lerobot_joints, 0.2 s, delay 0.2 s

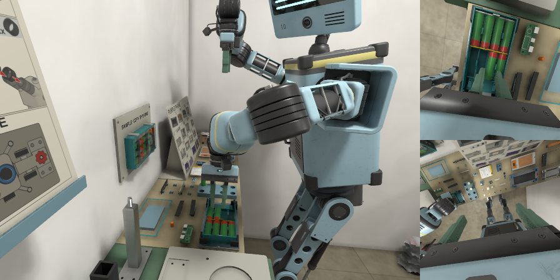R joints 122 5 -67 84 110 -115 88, 364 21 446, 0 0 -100, 0 -100 0, 110. L joints 103 55 -119 123 70 -83 -16, 348 317 48, -1 30 -95, 100 4 0, 23. Torso joints 502. Base. Camera 299 942 458, 12 -94 -31, -99 -14 3
{"right_j1.pos": 121.8, "right_j2.pos": 4.6, "right_j3.pos": -66.8, "right_j4.pos": 83.8, "right_j5.pos": 109.6, "right_j6.pos": -115.5, "right_j7.pos": 88.0, "right_grip.pos": 100, "left_j1.pos": 102.6, "left_j2.pos": 54.9, "left_j3.pos": -118.6, "left_j4.pos": 122.8, "left_j5.pos": 69.8, "left_j6.pos": -83.4, "left_j7.pos": -15.5, "left_grip.pos": 21, "t1.pos": 502.3, "forward.pos": 0.0, "left.pos": 0.0, "turn_left.pos": 0.0}

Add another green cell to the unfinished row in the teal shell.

{"right_j1.pos": 121.7, "right_j2.pos": 4.6, "right_j3.pos": -66.8, "right_j4.pos": 83.9, "right_j5.pos": 109.6, "right_j6.pos": -115.5, "right_j7.pos": 88.0, "right_grip.pos": 100, "left_j1.pos": 103.0, "left_j2.pos": 53.6, "left_j3.pos": -117.9, "left_j4.pos": 123.1, "left_j5.pos": 70.6, "left_j6.pos": -84.6, "left_j7.pos": -14.3, "left_grip.pos": 24, "t1.pos": 502.3, "forward.pos": 0.0, "left.pos": 0.0, "turn_left.pos": 0.0}
